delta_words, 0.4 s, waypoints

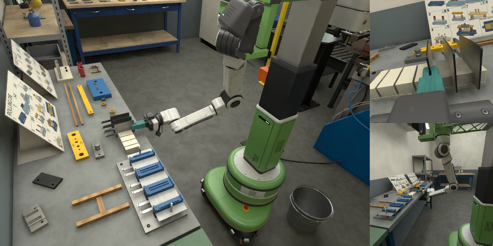R -224 791 987, -88 1 -47, -47 0 88, 3. Base. Camera 841, 3 61 79, 100 -5 0

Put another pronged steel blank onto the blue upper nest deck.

R right 7 up 74 near 12 tipleft 1 close 3 B500500500
